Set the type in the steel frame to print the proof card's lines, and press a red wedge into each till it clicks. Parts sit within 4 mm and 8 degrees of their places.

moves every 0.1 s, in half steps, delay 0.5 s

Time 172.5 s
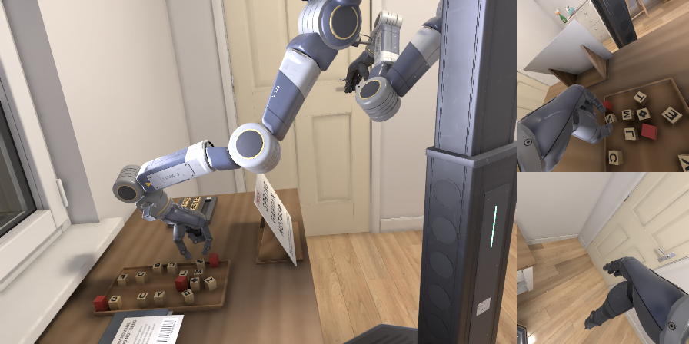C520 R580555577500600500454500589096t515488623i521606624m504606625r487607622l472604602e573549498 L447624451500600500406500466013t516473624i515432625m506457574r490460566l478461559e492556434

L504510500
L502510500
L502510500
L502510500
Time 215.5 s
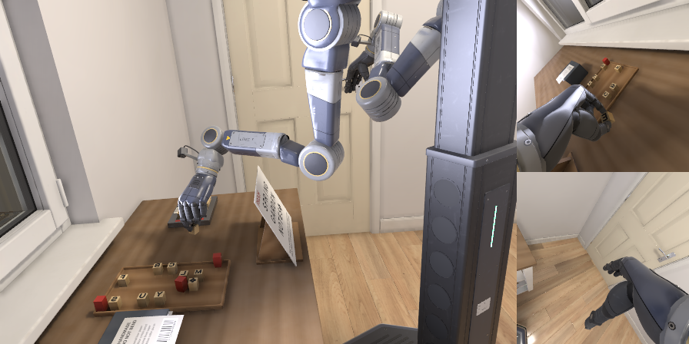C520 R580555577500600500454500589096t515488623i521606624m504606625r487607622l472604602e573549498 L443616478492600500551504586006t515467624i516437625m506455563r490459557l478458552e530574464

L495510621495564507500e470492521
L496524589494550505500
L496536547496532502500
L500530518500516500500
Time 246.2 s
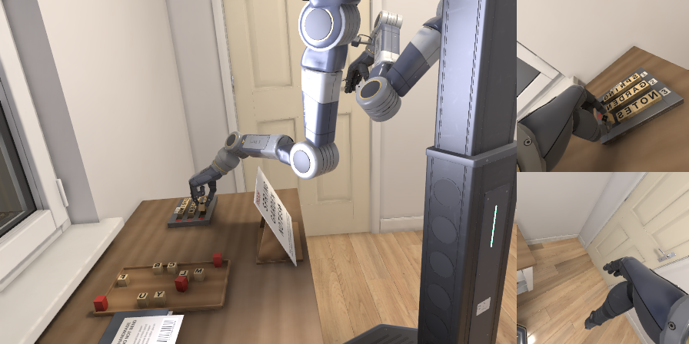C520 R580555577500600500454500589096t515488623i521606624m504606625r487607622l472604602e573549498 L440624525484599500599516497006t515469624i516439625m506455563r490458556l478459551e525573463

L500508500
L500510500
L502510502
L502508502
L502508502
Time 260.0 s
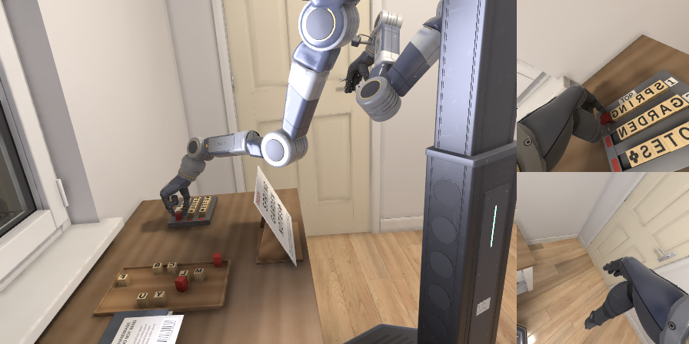C520 R580555577500600500454500589096t515488623i521606624m504606625r487607622l472604602e574549498 L420628522501600500600499497011t515473624i515437626m507455563r490457556l478458550e508567473

L511458463500506500500m500500504r500501503l501502504
L519462428500510500500m500500503r500499504l500501504
L525476401500512500500m500500502l501501504
L530490387500512500500r500499503
L531498383500514500500m500500502r500500502
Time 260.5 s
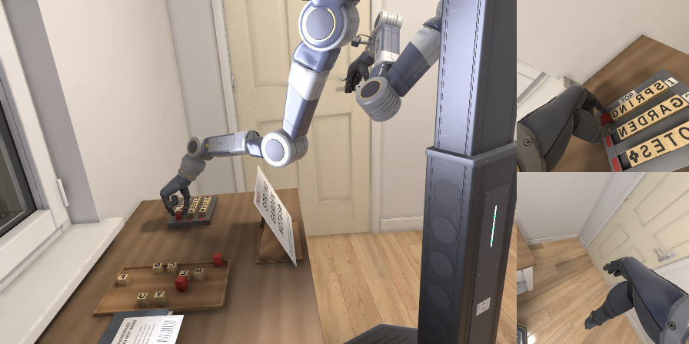C520 R580555577500600500454500589096t515488623i521606624m504606625r487607622l472604602e574549498 L420627522501600500600499497012t515473624i515435626m507456565r490459558l478459552e509567473

L529498383500514500500m499500502l500500501
L529498383500514500500m499500502r500501501
L529500383500514500500m500499502
L531500383500514500500r500501501
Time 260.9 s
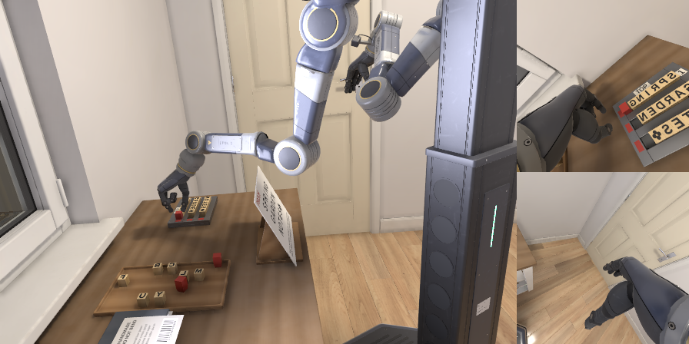C520 R580555577500600500454500589096t515488623i521606624m504606625r487607622l472604602e574549498 L423620508500600500600500491012t515473624i516434626m507457570r490459563l479461558e517572465

L531498383500514500500
L531498383498514498500m500500501
L529500383498514500500
L528504387500514500500
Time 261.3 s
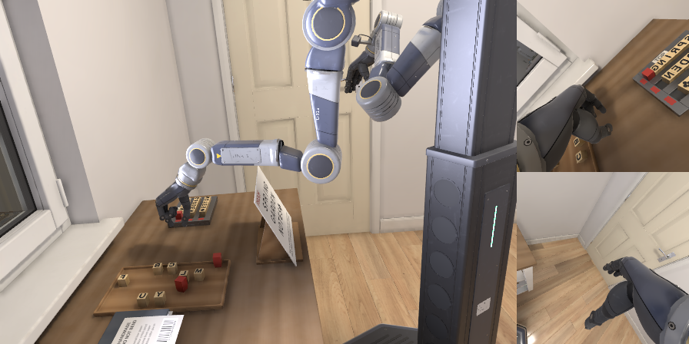C520 R580555577500600500454500589096t515488623i521606624m504606625r487607622l472604602e574549498 L429619482500600500598500481012t515473624i516434626m506457572r490459565l479461559e530574458

L527508397500514500500
L521514424498510500500
L514524455498506500500
L506518479
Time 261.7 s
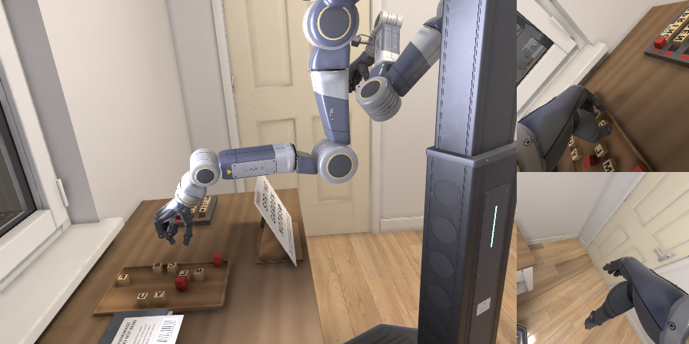C520 R580555576500600500454500589096t515488623i521606624m504606625r487607622l472604602e573549498 L436619457500600500596500471012t515473624i516434626m507457574r490460566l479461560e536574458

hold
L504500500
hold
hold
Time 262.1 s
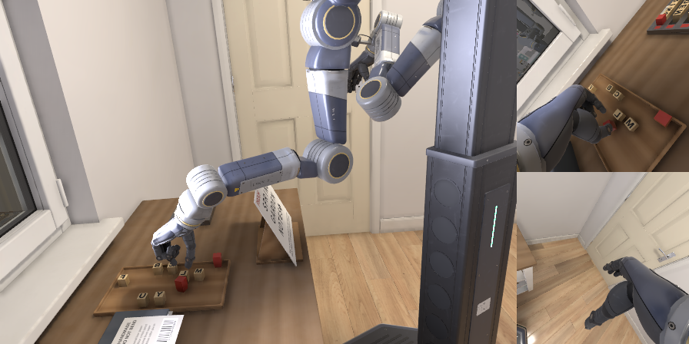C520 R580555576500600500454500589096t515488623i521606624m504606625r487607622l472604602e573549498 L441622435499600500593501462012t515473624i516434626m507457574r490460566l479461560e532574458

hold
L500500498
L496502498
L494502497500498500500
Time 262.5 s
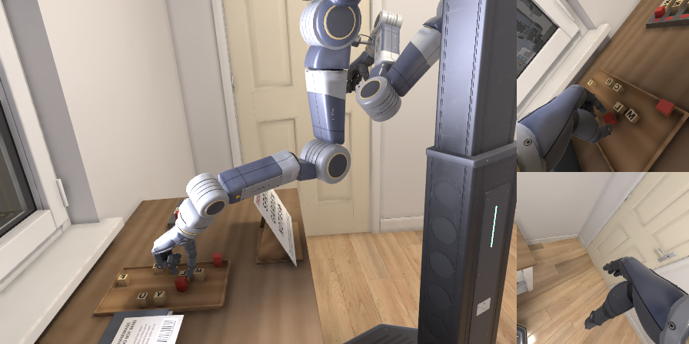C520 R580555577500600500454500589096t515488623i521606624m504606625r487607622l472604602e573549498 L441624433499600500592500461012t515473624i516434626m507457574r490460566l479461560e531574458

L492502497
L494502499502498500500
L498506500
L502510500
L502510500
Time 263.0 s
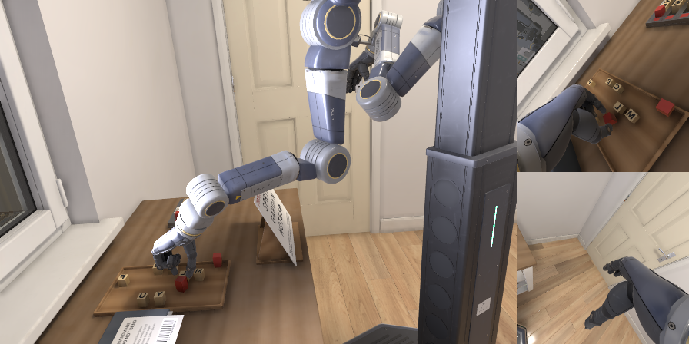C520 R580555577500600500454500589096t515488623i521606624m504606625r487607622l472604602e573549498 L441625433500600500592500461012t515473624i516434626m507457574r490460566l479461560e530574458

L502510500
L502510498
L502506498
hold
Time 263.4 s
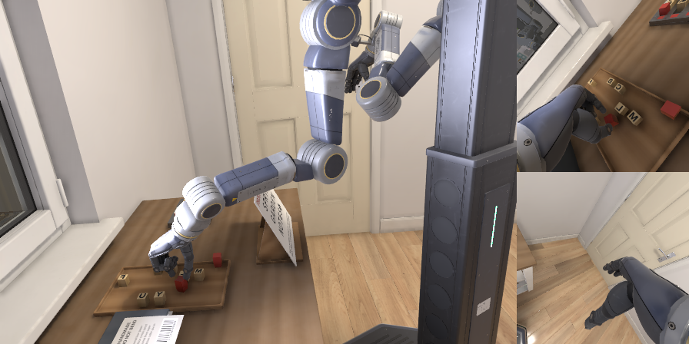C520 R580555577500600500454500589096t515488623i521606624m504606625r487607622l472604602e573549498 L439626433500600500593500463012t515473624i516434626m507457574r490460566l479461560e529574457

L504500500
hold
hold
hold
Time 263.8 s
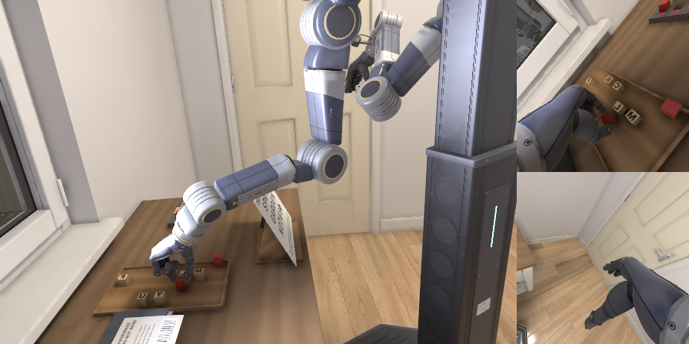C520 R580555577500600500454500589096t515488623i521606624m504606625r487607622l472604602e573549498 L439628433500600500593500463012t515473624i516434626m507457574r490460566l479461560e528574457

Lt500497500i500504500
Lt500496500i500505500
Lt500496500i500506500
Lt500496500
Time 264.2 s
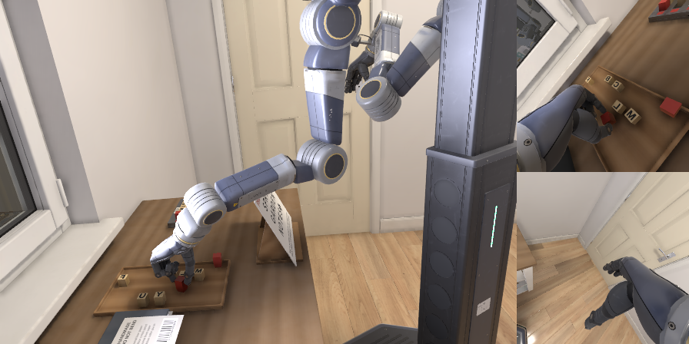C520 R580555577500600500454500589096t515488623i521606624m504606625r487607622l472604602e573549498 L439629433500600500593500463012t515473624i516434626m507457574r490460566l479461560e529574457

Lt501495499i501506498m500500499
Lt501489496i502513495m500500497r500500497l500499498
L502496500t502482494i503519493l501500497
L502480500i503517494m500500497r500500497l501500497
L502458502500498500500t502482494m500500497r500500497l501499497
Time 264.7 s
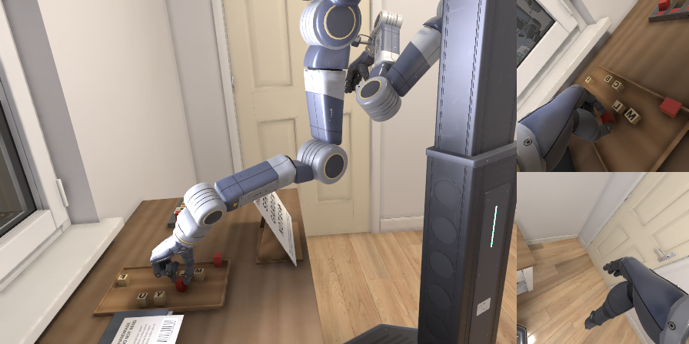C520 R580555577500600500454500589096t515488623i521606624m504606625r487607622l472604602e573549498 L439629433500600500593500463007t515470624i515438626m507457574r490460566l479461560e529574457

L500438524500494502500m500500497r500500497l501500498
L497428553500490504500m500500497r500500497l500500498
L494446583499488506500m500500497r500500497l500500498
L492472609501488506500
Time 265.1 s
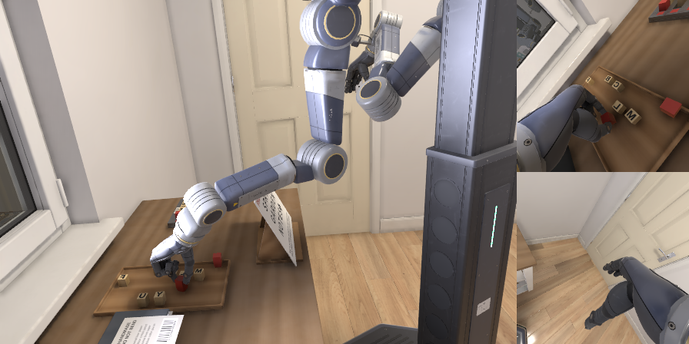C520 R580555577500600500454500589096t515488623i521606624m504606625r487607622l472604602e573549498 L439628433500600500593500463006t515469624i516440625m507457572r490460563l479461557e529574457

L491490621503488506500i502517493m500500497r499499498l500499498
L489496624503488506500
L489500624501486506500
L491498621501486508500m500499498r500499499l500499499
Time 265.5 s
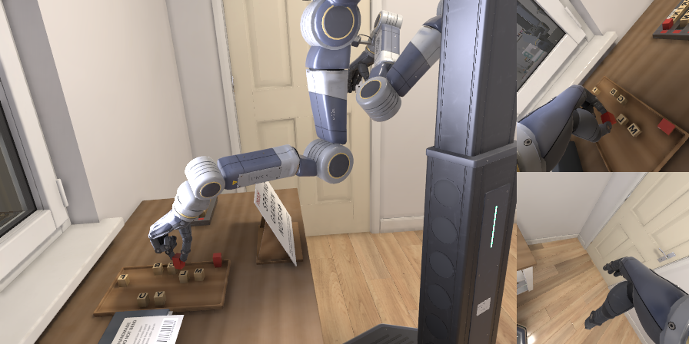C520 R580555576500600500454500589096t515488623i521606624m504606625r487607622l472604602e573549498 L438615440498600500595502468005t515469624i517440625m507456568r491460560l479461554e532574458

L491498621503486508500
L491498623505486506500
L491498623503486506500r500499499
L491498621503488506500
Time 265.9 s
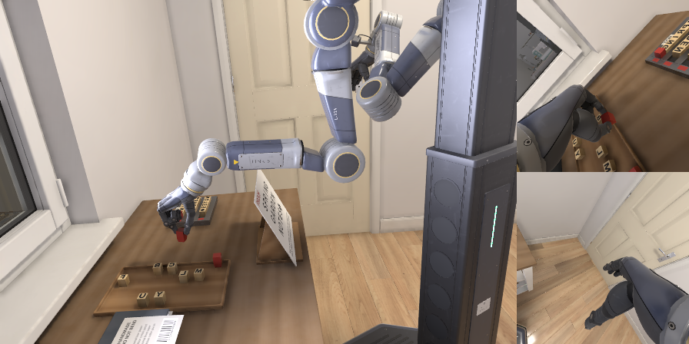C520 R580555577500600500454500589096t515488623i521606624m504606625r487607622l472604602e574549498 L436614467494600500597506477006t515469624i516440625m507456565r490459558l479459552e540574458

L491504615503488508500e438494520
L492514603503488506500
L494526569502490504500
L501532536502494504500
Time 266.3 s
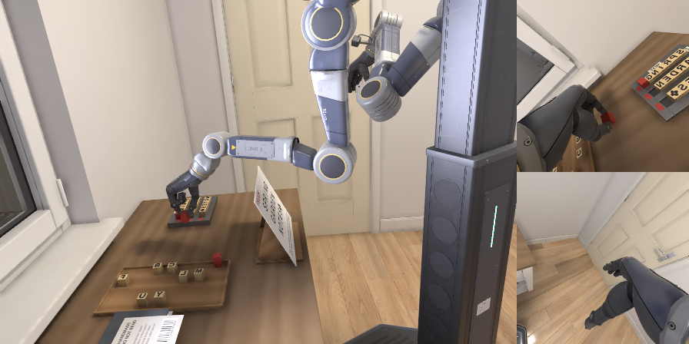C520 R580555577500600500454500589096t515488623i521606624m504606625r487607622l472604602e574549498 L433614497489599500599511488006t515469624i516440625m507455563r490459557l478459551e534574458

L503524512
hold
L502498500502500500500
hold
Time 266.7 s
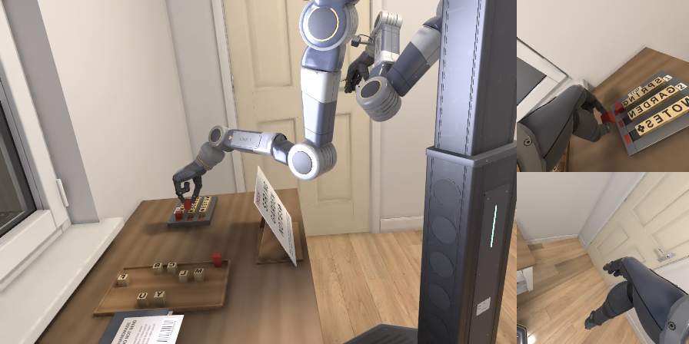C520 R580555577500600500454500589096t515488623i521606624m504606625r487607622l472604602e574549498 L431616518485599500599515495006t515469624i516440625m507455563r490458556l478459551e524573462

hold
L502502498
L502506500
L500510500
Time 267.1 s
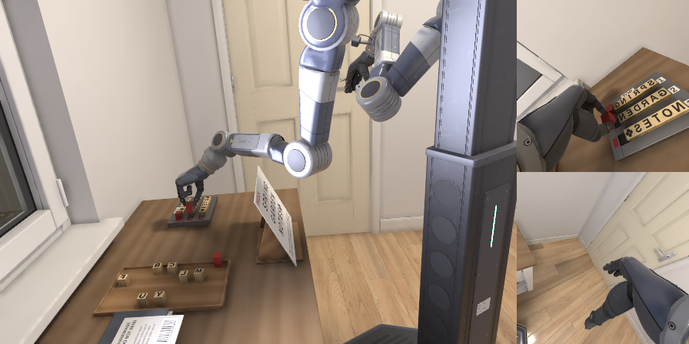C520 R580555576500600500454500589096t515488623i521606624m504606625r487607622l472604602e574549498 L431620521484599500599516497006t515469624i516440625m507455563r490458556l478459551e521573464

L500508502
L502508504
L502508504
L502508504
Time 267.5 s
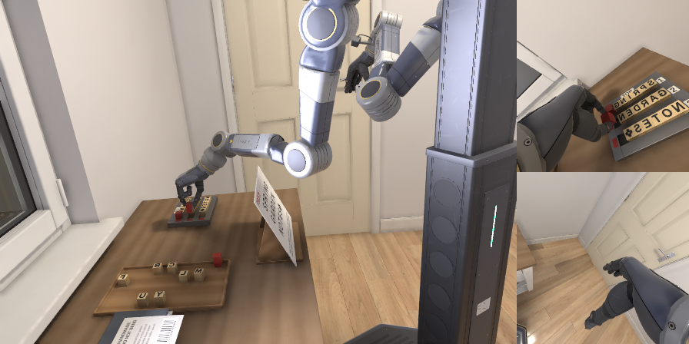C520 R580555577500600500454500589096t515488623i521606624m504606625r487607622l472604602e574549498 L430621521484599501599516498006t515469624i516440625m507455563r490458556l478459551e521573464

L502508502
L502508500
L504504500
L506502499
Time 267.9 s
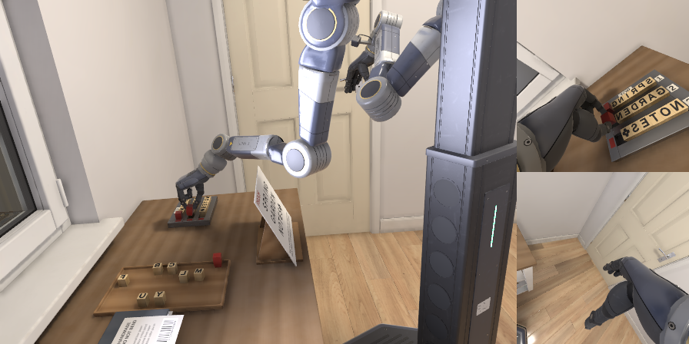C520 R580555577500600500454500589096t515488623i521606624m504606625r487607622l472604602e574549498 L430624521484599501599516498006t515469624i516440625m507455563r490458556l478459551e521572464

L504502500499500494500
L498504500501500484500
L492504499500500480500
L490506499500500480500
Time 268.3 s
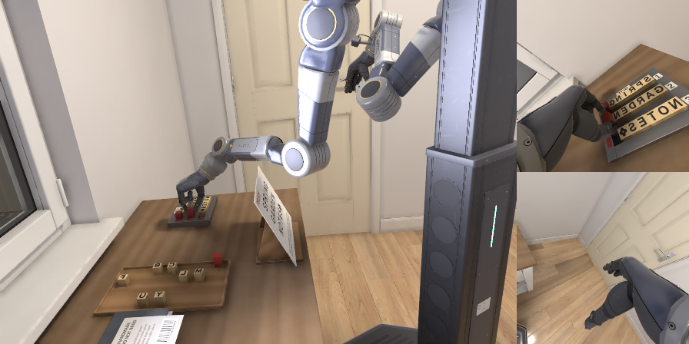C520 R580555577500600500454500589096t515488623i521606624m504606625r487607622l472604602e574549498 L430626522484599501599516498006t515469624i516440625m507455563r490458556l478459551e520572464

L494506499499500486500
L500506498
L502508498
L502512498
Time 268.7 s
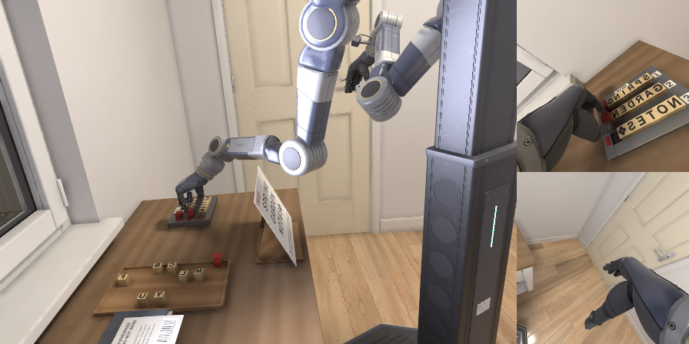C520 R580555576500600500454500589096t515488623i521606624m504606625r487607622l472604602e574549498 L430627522492600501600508498006t515469624i516440625m507455563r490458556l478459551e519572465

L502516498
L504520498
L504520498
Li502515495r500499499
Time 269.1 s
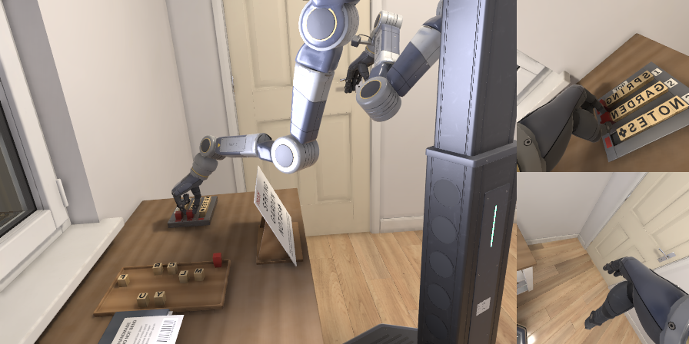C520 R580555577500600500454500589096t515488623i521606624m504606625r487607622l472604602e574549498 L429628522500600500600500498006t515469624i516440625m507455563r490458556l478459551e514570468

L504514498
L506510497
L506506497
L506500497
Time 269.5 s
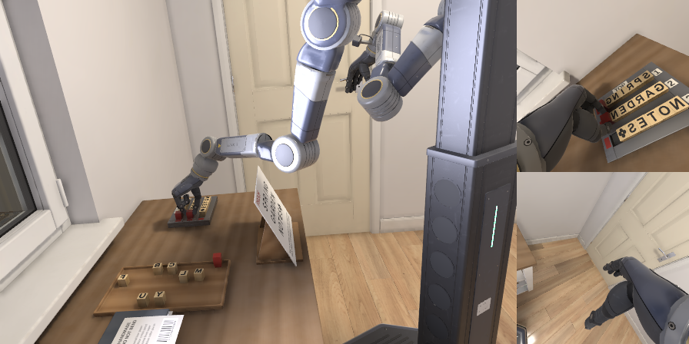C520 R580555576500600500454500589096t515488623i521606624m504606625r487607622l472604602e574549498 L429629522499600501600501498006t515469624i516441624m507455563r490458556l478459551e514570468

L506498497
L506498497
hold
hold
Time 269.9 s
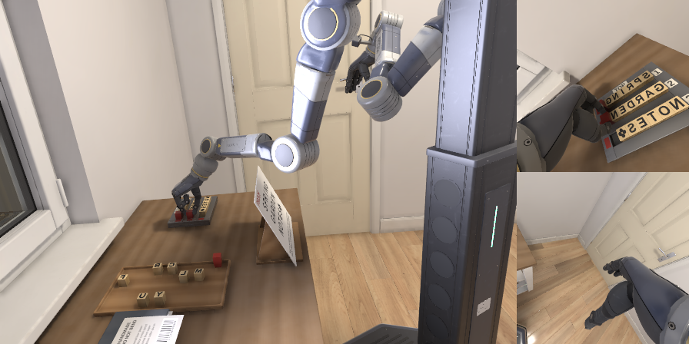C520 R580555577500600500454500589096t515488623i521606624m504606625r487607622l472604602e574549498 L429629522499600500600501498006t515469624i516440625m507455563r490457556l478459551e514570468

hold
L502500498
L502502498
L500506498
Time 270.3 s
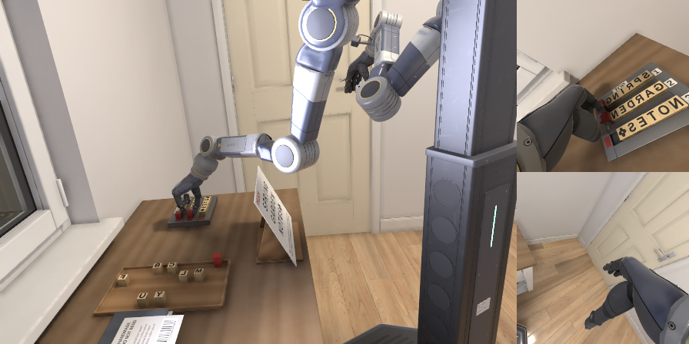C520 R580555577500600500454500589096t515488623i521606624m504606625r487607622l472604602e574549498 L429628522500600500600500498006t515469624i515439625m507455563r490457556l478459551e515571468

L502510500
L502514498
L502520498
L502522498
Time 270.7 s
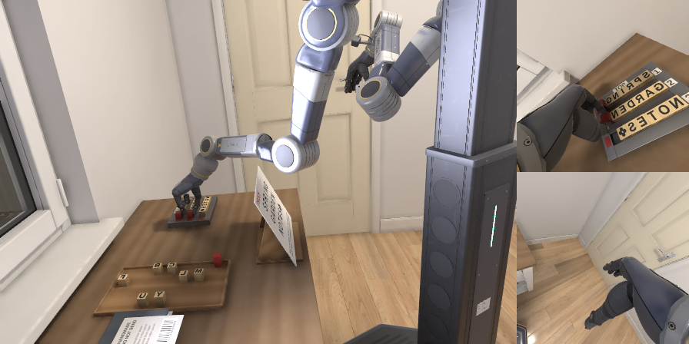C520 R580555577500600500454500589096t515488623i521606624m504606625r487607622l472604602e574549498 L429628521500600500600500498006t515469624i515440625m507455563r490457556l478459551e515570468

L504522498t502483495i503517494
hold
L504518498
L504514498
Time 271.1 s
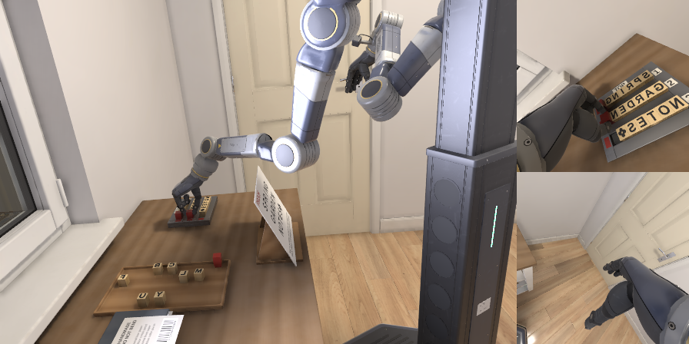C520 R580555576500600500454500589096t515488623i521606624m504606625r487607622l472604602e574549498 L429629522499600500600501497006t515469624i516440625m507455563r490457556l478459551e514570468

L504508498
L504504500
L504498500
L504494500
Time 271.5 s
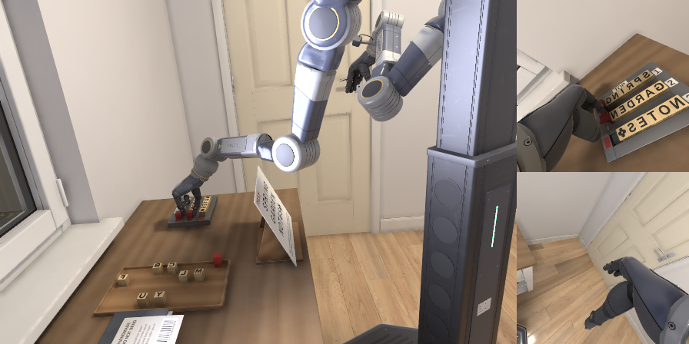C520 R580555576500600500454500589096t515488623i521606624m504606625r487607622l472604602e574549498 L429629521499600500600501498006t514469624i516440625m507455563r490457556l478459551e514570468

hold
hold
Lt502484495
Lt501492498i501508497
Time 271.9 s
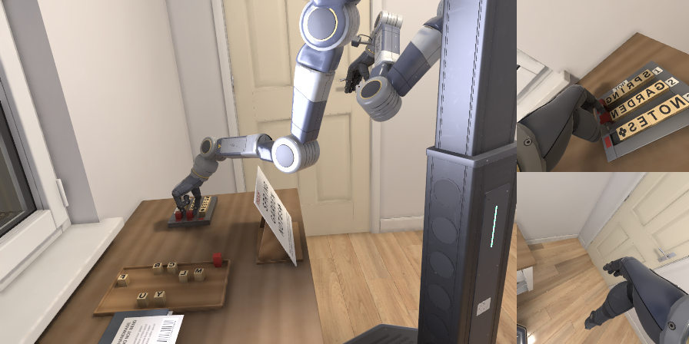C520 R580555577500600500454500589096t515488623i521606624m504606625r487607622l472604602e574549498 L429629521500600500600500498006t514469624i516440625m507455563r490457556l478459551e514570468

Lt500501500i500500499
Lt500502500i500499500
Lt500503500i500498500
Lt500503500i500498500
Lt500501500i500498500
L502498500
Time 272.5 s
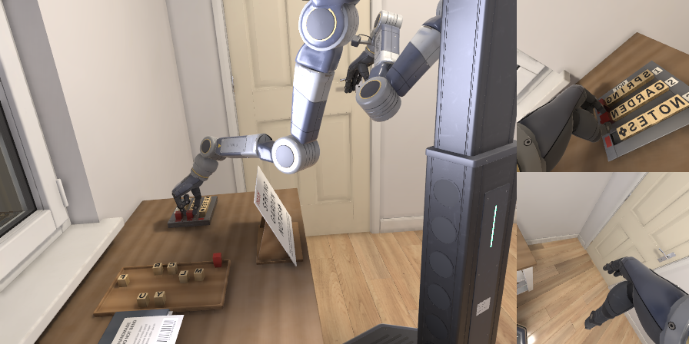C520 R580555577500600500454500589096t515488623i521606624m504606625r487607622l472604602e574549498 L429629521500600500600500498007t514470624i515439625m507455563r490457556l478459551e515571468

Li500498500
L502484498500496500500
L503464494500490500500
L515458468500472500500i500498500m500501502r500501502l500501502
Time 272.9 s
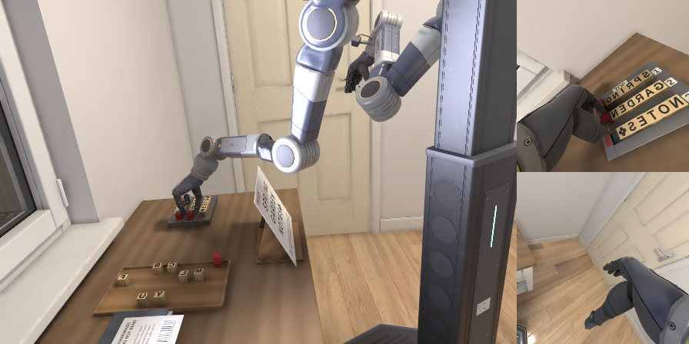C520 R580555577500600500454500589096t515488623i521606624m504606625r487607622l472604602e574549498 L429628521500600500600500498011t514473624i515437625m507455563r490457556l478459551e515570468

L534464429500450500500t501500500m500501506r500501504
L545476399500432500500m500502507r500502507l500502505
L550488387500424500500t501501500m500500503l500501503
L551496381500422500500m500500502r500500502
L553500379498420498500m500500502r500500502l501500502
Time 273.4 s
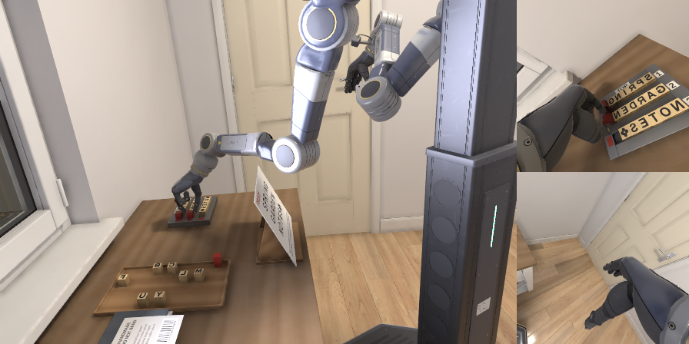C520 R580555577500600500454500589096t515488623i521606624m504606625r487607622l472604602e574549498 L429625521500600500600500501012t514472624i515435625m507455563r490457556l478459551e515571468

L553500381498420498500
L551500381498420498500m499500502r500501503
L551502383500422498500m499500502r500500502l500500502
L550506387500426500500m500500502
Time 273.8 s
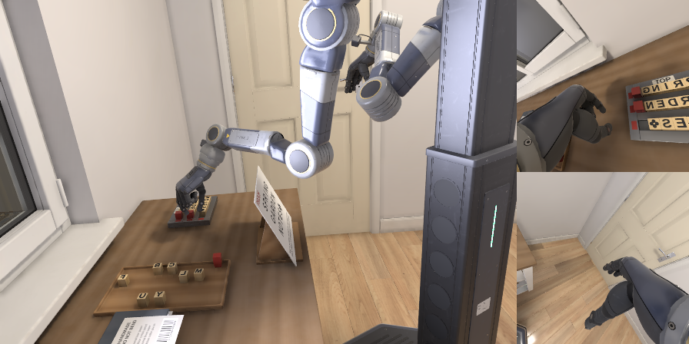C520 R580555576500600500454500589096t515488623i521606624m504606625r487607622l472604602e574549498 L438619502499600501589500546012t515472624i515433625m507457569r490460562l478461556e523573464

L540514410498440500500m500499502
L527526443498460498500
L514524473498478498500
L505510491
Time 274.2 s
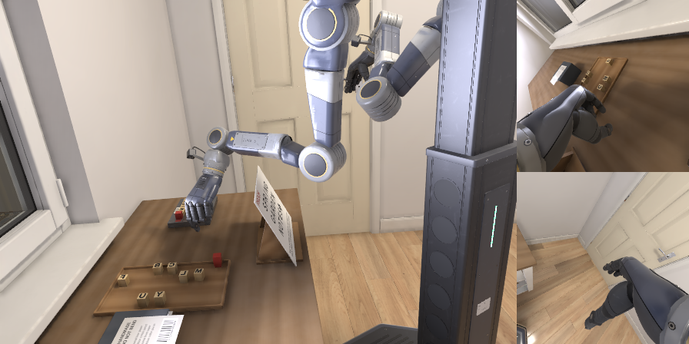C520 R580555577500600500454500589096t515488623i521606624m504606625r487607622l472604602e574549498 L449619476500600501548500588013t515473624i515433625m507457571r490460564l479461557e530574460

L502500498500498500500m500500501
hold
hold
L506500497
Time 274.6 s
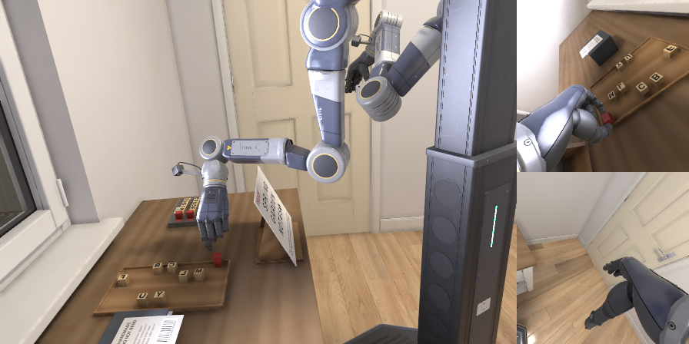C520 R580555576500600500454500589096t515488623i521606624m504606625r487607622l472604602e574549498 L457623457500600500506500600013t515473624i516433625m506457573r490460566l479461559e533574459

L508502495500498500500
L509502493500496500500
L511502491500496500500
L509504491
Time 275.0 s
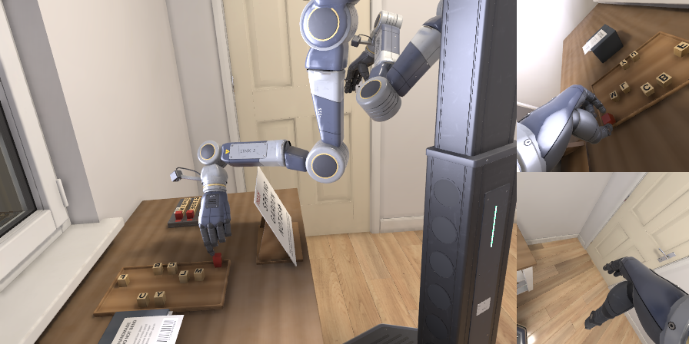C520 R580555577500600500454500589096t515488623i521606624m504606625r487607622l472604602e574549498 L457624456500600500502500600013t515473624i516433625m506457574r490460566l479461559e533574459

L506506495500498500500
L504508498
L502510500
L502510500
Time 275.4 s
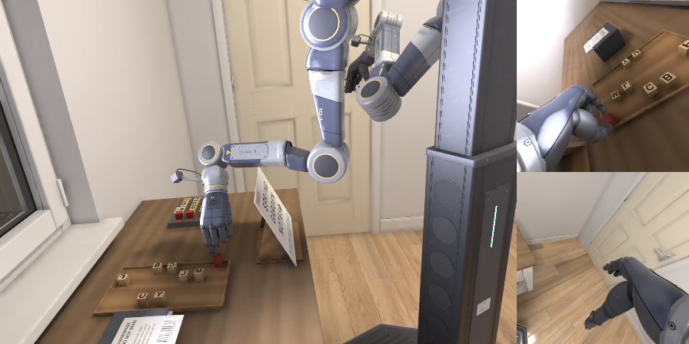C520 R580555577500600500454500589096t515488623i521606624m504606625r487607622l472604602e574549498 L458625455500600500501500600013t515473624i516433625m506457574r490460566l479461559e533574459

L502510500
L502508500
hold
hold
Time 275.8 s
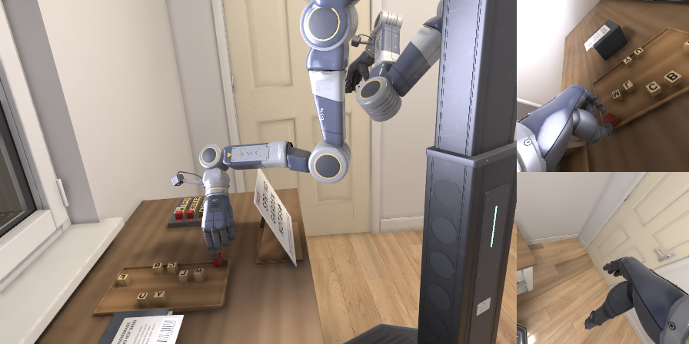C520 R580555577500600500454500589096t515488623i521606624m504606625r487607622l472604602e574549498 L459627454500600500499500600013t515473624i516433625m506457574r490460566l479461559e534574459

Lt500499500
Lt500496500i500503500
hold
Li500503500
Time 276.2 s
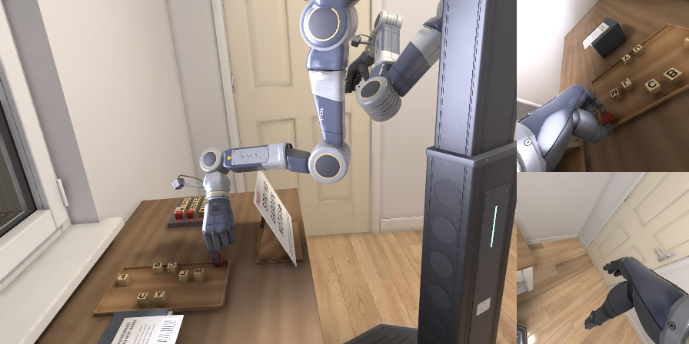C520 R580555577500600500454500589096t515488623i521606624m504606625r487607622l472604602e574549498 L459629455500600500499500600013t515473624i516433625m506457574r490460566l479461559e534574459

Lt500497500i500504500
hold
Lt500501500i500501500
Lt501493498i501507498m500500498r500500499l500500499
Lt501486496i502513496m500500497r500500497l500500497
Lt501482494i502516494m500500497l501500497
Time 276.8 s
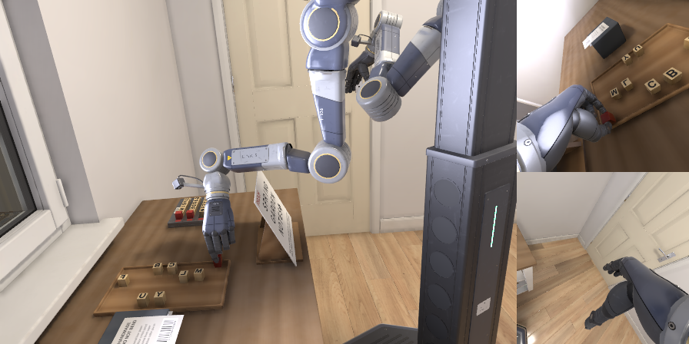C520 R580555577500600500454500589096t515488623i521606624m504606625r487607622l472604602e574549498 L459629455500600500499500600008t515470624i516436625m506457574r490460566l479461559e534574459

Lm500500497r500500497
L504480500500504502500t502483494i503517494m500500497r500500497l501499498
L502456502500510502500m500500497l500499498
L494436527500532504500m500500497r500500497l500500498
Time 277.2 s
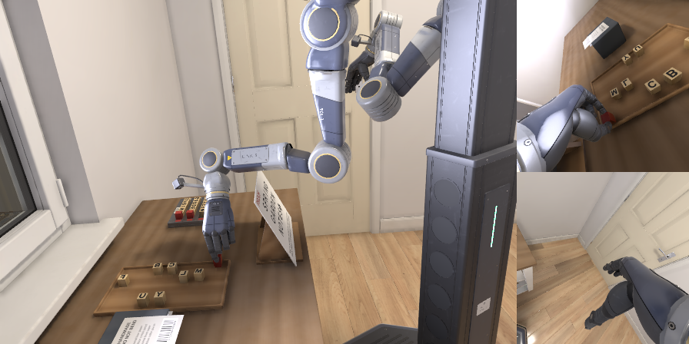C520 R580555577500600500454500589096t515488623i521606624m504606625r487607622l472604602e574549498 L459629455500600500499500600006t515468624i516438625m506457573r490460564l478461558e534574459

L485428560499556506500m500500497l500500498
L476446593497572506500m500500497r499499497l500499498
L471474615497578508500
L466492626497580508500m500500497l500499498
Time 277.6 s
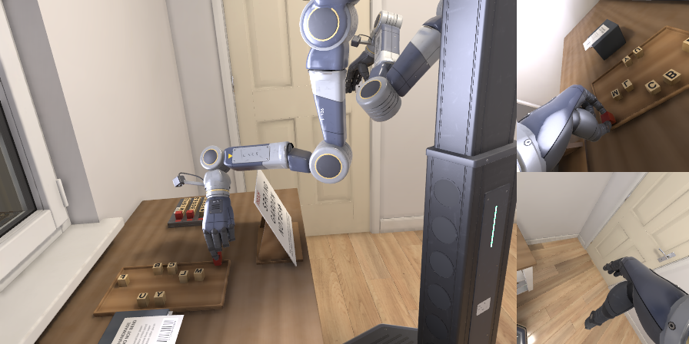C520 R580555577500600500454500589096t515488623i521606624m504606625r487607622l472604602e574549498 L459626455500600500502500600005t515467624i516438625m506457569r491460561l479460555e534574459

L466498628495580509500m500499498r500499498
L466500630495580509500
L466500628495580509500
L467504624493578509500
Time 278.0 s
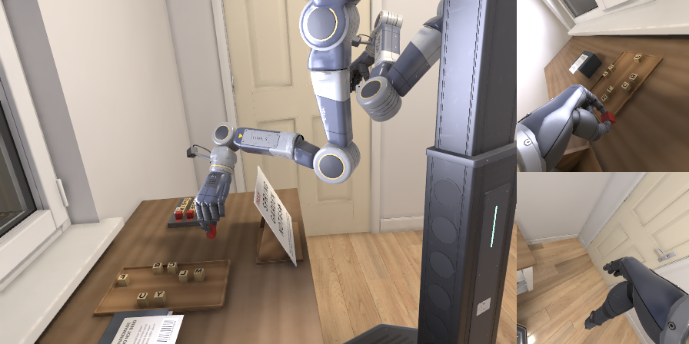C520 R580555577500600500454500589096t515488623i521606624m504606625r487607622l472604602e574549498 L454614473495600500550503586005t515467624i516438625m507456565r490459558l479459552e537574457

L469512615493572509500e463498515
L478524584495556507500
L488536543496536504500
L498528518498518502500
